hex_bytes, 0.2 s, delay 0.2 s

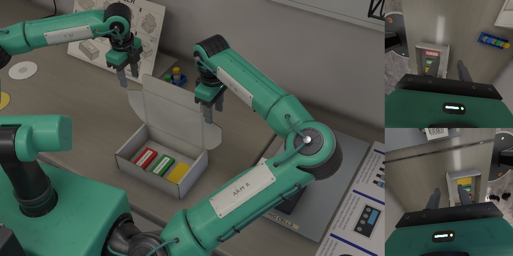R 9 926 949, 0 100 0, -54 0 -84, 45. L -242 927 1116, 0 100 0, 55 0 84, 44. Base. Camera 1177, -4 72 69, 100 5 0

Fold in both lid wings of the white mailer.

8077FC988800800800BA37F3813983800800800B53800800800
